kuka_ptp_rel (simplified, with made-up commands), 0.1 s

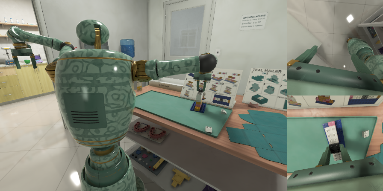R joints 73 108 -64 94 -115 105 -20, 315 -637 150, 0 0 -100, -42 -91 0, 30. L joints 124 12 63 99 13 136 8, 251 580 335, 0 0 -100, 0 -100 0, 110. Torso joints 245. Base. Camera -642 -295 453, 94 7 -34, 7 -100 -2

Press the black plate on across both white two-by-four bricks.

R: GRIP(20.5)
